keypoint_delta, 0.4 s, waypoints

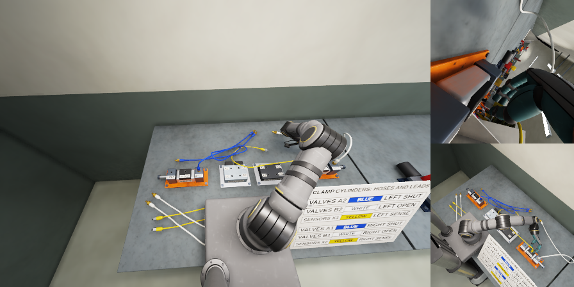R 516 603 338, 29 30 -91, 95 4 31, 7, tips 12 28 104, 19 48 105, 6 48 105. Base. Camera 1543, 0 81 59, 100 0 0

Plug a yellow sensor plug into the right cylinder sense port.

R500491499507500503494500498t504516494i500493497m499492496 B500500500
